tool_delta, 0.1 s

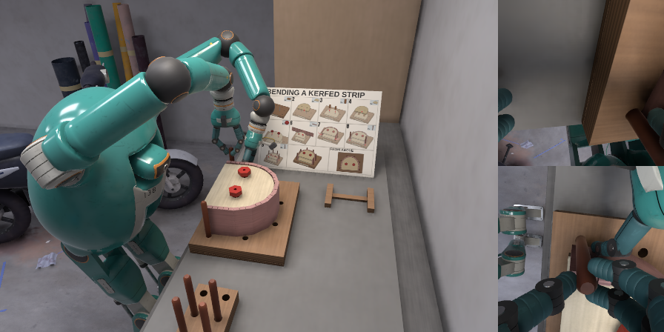R -93 560 991, 3 100 -1, 100 -3 -7, 5, tips 0 -11 145, 12 14 146, -12 10 146. L -56 675 1048, -34 92 -20, -14 -26 -96, 109, tips 0 63 145, 12 -63 146, -12 -63 146. Base. Camera 739, -3 53 85, 100 6 0

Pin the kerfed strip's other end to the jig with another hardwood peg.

R500500509500500500495t500507498i500492497m500497499 L500503500500500501511t500511497i500500500m500500501 B500500500
